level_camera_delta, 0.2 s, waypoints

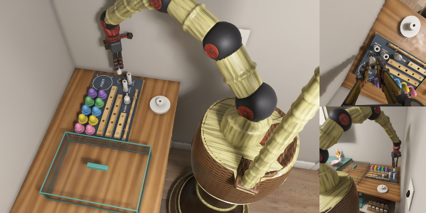R -208 1067 986, 1 100 -1, 38 -1 -92, 21. Base. Camera 1236, 1 83 56, 100 -1 0

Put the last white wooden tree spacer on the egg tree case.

R496530504501503501479 B500500500
